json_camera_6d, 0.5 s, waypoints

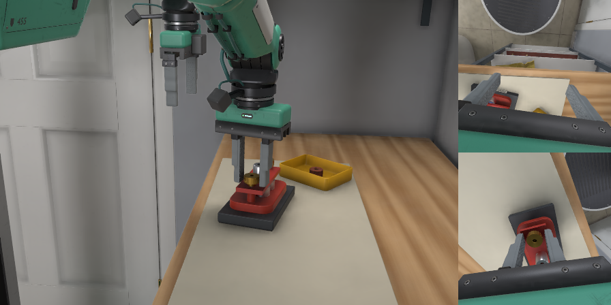R 37 38 827, -1 95 32, -91 -14 40, 34. L -91 -115 987, -1 95 31, 23 -30 93, 110. Camera 382, 1 -95 -31
{"right": {"position": [0.037, 0.038, 0.827], "rotation": [-0.421, 0.283, -0.862, -0.907, -0.140, 0.398], "gripper": 0.034}, "left": {"position": [-0.091, -0.115, 0.987], "rotation": [-0.974, -0.082, 0.211, 0.226, -0.302, 0.926], "gripper": 0.110}}

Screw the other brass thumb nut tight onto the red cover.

{"right": {"position": [0.037, 0.038, 0.827], "rotation": [-0.429, 0.282, -0.858, -0.903, -0.143, 0.404], "gripper": 0.000}, "left": {"position": [-0.091, -0.115, 0.987], "rotation": [-0.974, -0.081, 0.212, 0.226, -0.303, 0.926], "gripper": 0.110}}
